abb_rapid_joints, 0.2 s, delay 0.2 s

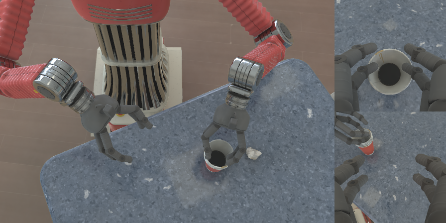R joints 76 16 -45 101 65 -78 96, 600 72 988, 37 68 -63, 88 -48 0, 79, tips 18 -48 147, 18 48 147, -18 47 147, -18 -48 147. L joints 38 48 -12 121 49 -79 107, 605 298 881, 72 -23 -66, -30 -95 0, 42, tips 18 29 147, 18 -29 146, -18 -28 146, -18 29 147. Torso joints 291. Camera 870 148 1798, -40 1 -92, 0 100 1
T_ROB_R: MoveAbsJ [76.5,16.5,-45.4,101.1,64.7,-78.1,95.7], vmax, fine, tool0;
T_ROB_R: g_MoveTo 79.5;
T_ROB_R: Set_thumb [18.4,-47.8,146.6];
T_ROB_R: Set_index [18.4,47.7,146.8];
T_ROB_R: Set_middle [-18.4,47.5,146.7];
T_ROB_R: Set_ring [-18.4,-47.9,146.6];
T_ROB_L: MoveAbsJ [38.0,47.9,-12.4,121.3,49.4,-79.2,107.5], vmax, fine, tool0;
T_ROB_L: g_MoveTo 41.6;
T_ROB_L: Set_thumb [18.4,28.9,146.8];
T_ROB_L: Set_index [18.4,-28.7,146.3];
T_ROB_L: Set_middle [-18.4,-28.3,146.4];
T_ROB_L: Set_ring [-18.4,28.7,146.7];
Set_torso [291.0];

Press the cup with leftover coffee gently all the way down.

T_ROB_R: g_MoveTo 80.5;
T_ROB_R: Set_thumb [18.4,-47.7,146.5];
T_ROB_R: Set_index [18.4,47.9,146.7];
T_ROB_R: Set_middle [-18.4,47.4,146.7];
T_ROB_R: Set_ring [-18.4,-47.7,146.6];
T_ROB_L: MoveAbsJ [41.2,51.2,-8.2,126.1,55.7,-85.7,110.2], vmax, fine, tool0;
T_ROB_L: g_MoveTo 54.0;
T_ROB_L: Set_thumb [18.4,35.9,146.8];
T_ROB_L: Set_index [18.4,-36.7,146.3];
T_ROB_L: Set_middle [-18.4,-36.9,146.6];
T_ROB_L: Set_ring [-18.4,36.6,146.3];
